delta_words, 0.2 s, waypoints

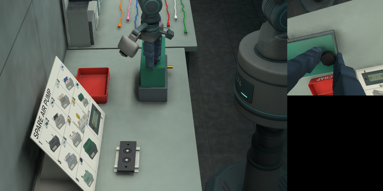R 2 965 1473, -1 100 0, -51 0 -86, 29. Camera 1146, -1 60 80, 100 2 0

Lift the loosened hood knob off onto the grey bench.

R right 8 near 2 ccw 31 close 28
